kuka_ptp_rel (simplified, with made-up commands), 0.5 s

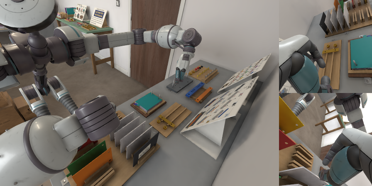R joints 111 30 -60 97 -51 90 78, 636 47 153, 2 53 -85, -96 26 14, 4, tips 22 41 153, 24 76 155, 8 54 93. L joints 130 75 -81 87 120 -80 -54, 713 488 161, 0 0 -100, -38 93 0, 12, tips 24 -35 133, 26 -81 135, 8 -54 93. Torso joints 273. Base. Camera 948 -196 584, -47 63 -62, 77 64 6

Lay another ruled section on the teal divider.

R: PTP_REL {A1 -2.33, A2 1.54, A3 0.70, A4 -2.24, A5 3.55, A6 1.09, A7 -0.56}
R: GRIP(4.1)
L: GRIP(11.9)
